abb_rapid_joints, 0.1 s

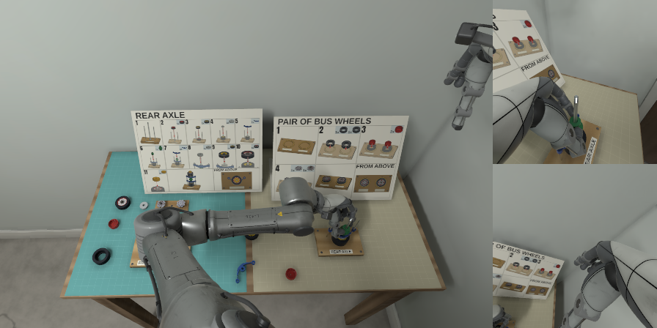R joints 106 35 -57 84 -108 100 -113, 605 47 553, 0 0 -100, 100 0 0, 104, tips 9 -10 133, 25 112 135, 7 113 135, -11 113 131. L joints 26 52 -52 119 52 -39 49, 531 106 99, -23 -53 -82, -91 41 0, 12, tips 17 -31 122, 18 -70 124, 7 -48 72, -11 -45 63. Torso joints 832. Base. Camera 80 224 908, 55 25 -80, 40 -92 -1
T_ROB_R: MoveAbsJ [105.6,35.1,-56.6,83.7,-108.1,100.2,-113.0], vmax, fine, tool0;
T_ROB_R: g_MoveTo 103.7;
T_ROB_R: Set_thumb [8.8,-10.0,133.1];
T_ROB_R: Set_index [24.9,112.2,134.9];
T_ROB_R: Set_middle [6.5,112.7,135.3];
T_ROB_R: Set_ring [-11.4,113.1,131.3];
T_ROB_L: MoveAbsJ [26.5,52.2,-52.2,118.6,51.9,-39.3,49.0], vmax, fine, tool0;
T_ROB_L: g_MoveTo 11.5;
T_ROB_L: Set_thumb [16.5,-31.2,122.1];
T_ROB_L: Set_index [18.0,-69.8,124.0];
T_ROB_L: Set_middle [7.1,-48.1,71.9];
T_ROB_L: Set_ring [-10.7,-44.7,63.4];
Set_torso [832.1];
Set_base [0.0,0.0,0.0];

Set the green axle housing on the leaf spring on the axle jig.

T_ROB_L: g_MoveTo 19.4;
T_ROB_L: Set_thumb [15.5,-26.2,122.1];
T_ROB_L: Set_index [17.2,-75.3,124.0];
T_ROB_L: Set_middle [7.1,-47.1,77.9];
T_ROB_L: Set_ring [-10.7,-43.7,69.4];
Set_base [-0.1,0.0,0.0];
